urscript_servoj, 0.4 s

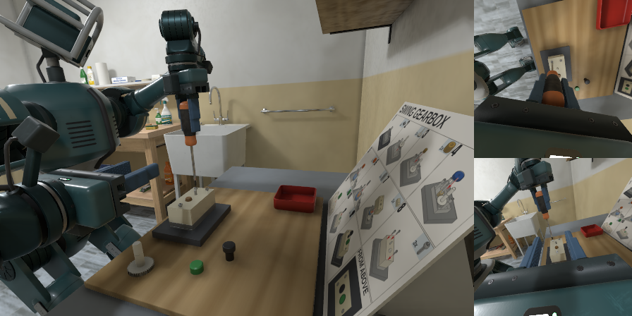R joints 69 87 -79 104 1 63 -100, 411 -261 1050, 18 98 0, 98 -18 -1, 46. L joints 115 4 -88 78 113 -99 -47, 421 -52 1088, 1 1 -100, 84 -54 1, 29. Torso joints 336. Base. Camera 641 -580 1159, -20 94 -26, 98 20 -6
servoj([1.1970, 1.5115, -1.3742, 1.8182, 0.0226, 1.0922, -1.7473]) # right
rq_move(148) # right
servoj([2.0126, 0.0649, -1.5387, 1.3592, 1.9785, -1.7220, -0.8164]) # left
rq_move(188) # left
set_torso([0.336])
set_base([0.000, 0.000, 0.0000])

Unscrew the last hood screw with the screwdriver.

servoj([1.1985, 1.5126, -1.3729, 1.8189, 0.0226, 1.0927, -1.7448]) # right
servoj([1.9465, 0.0603, -1.4474, 1.3565, 1.9013, -1.7767, -1.7170]) # left
rq_move(253) # left
set_torso([0.335])
set_base([0.000, 0.000, -0.0002])
